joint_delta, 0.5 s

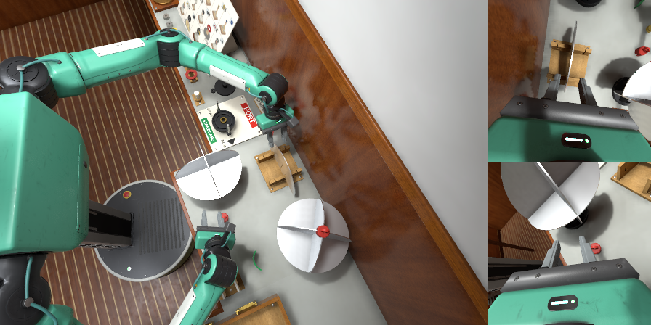R joints 27 44 -37 118 -91 71 -23, 459 -101 139, -7 77 -63, 93 -18 -32, 39. L joints 68 29 -65 78 -99 78 -34, 715 111 165, 11 -40 -91, -97 -24 -1, 37. Torso joints 723. Base. Camera 536 -229 1021, 6 31 -95, 99 -16 1

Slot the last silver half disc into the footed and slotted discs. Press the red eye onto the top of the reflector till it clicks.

R567486454475480579335500 B500500500
